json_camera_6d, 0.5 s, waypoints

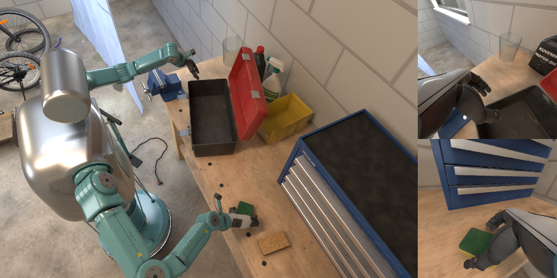R 140 303 1115, 20 0 98, 94 29 -19, 81, tips 15 0 124, 21 95 125, 4 95 125. L -61 -327 1392, 53 63 57, 9 62 -78, 45, tips 15 -17 124, 21 -77 125, 4 -77 125. Camera 2027, 0 -55 -84
{"right": {"position": [0.140, 0.303, 1.115], "rotation": [0.286, -0.956, -0.063, 0.937, 0.292, -0.193], "gripper": 0.081, "thumb": [0.015, 0.000, 0.124], "index": [0.021, 0.095, 0.125], "middle": [0.004, 0.095, 0.125]}, "left": {"position": [-0.061, -0.327, 1.392], "rotation": [0.846, -0.459, -0.270, 0.090, 0.623, -0.777], "gripper": 0.045, "thumb": [0.015, -0.017, 0.124], "index": [0.021, -0.077, 0.125], "middle": [0.004, -0.077, 0.125]}}

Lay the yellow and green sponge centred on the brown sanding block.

{"right": {"position": [0.143, 0.310, 1.137], "rotation": [0.286, -0.956, -0.063, 0.936, 0.292, -0.195], "gripper": 0.081, "thumb": [0.015, -0.001, 0.124], "index": [0.021, 0.095, 0.125], "middle": [0.004, 0.095, 0.125]}, "left": {"position": [-0.062, -0.328, 1.392], "rotation": [0.846, -0.459, -0.271, 0.090, 0.623, -0.777], "gripper": 0.045, "thumb": [0.015, -0.017, 0.124], "index": [0.021, -0.077, 0.125], "middle": [0.004, -0.077, 0.125]}}
